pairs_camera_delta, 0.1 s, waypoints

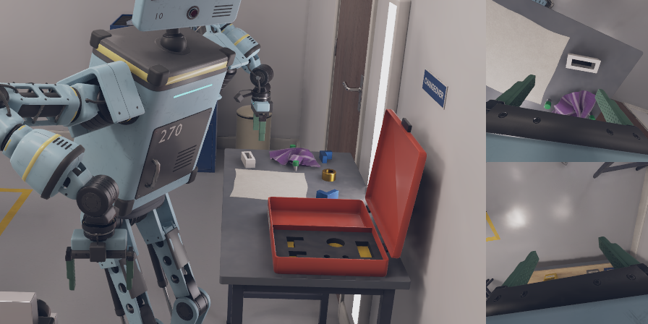R -308 262 1415, -5 93 36, 99 1 11, 110. L 57 -108 2353, -4 93 36, -15 -36 92, 110. Base. Camera 887, 4 -93 -36

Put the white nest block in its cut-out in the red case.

R: position x=+0 y=-1 z=+0 rotation rx=-0.2 ry=-0.4 rz=-0.2 | L: position x=-26 y=+17 z=+34 rotation rx=+0.0 ry=+1.7 rz=+0.7 | base forward=+0 left=+0 turn_left=+0.0
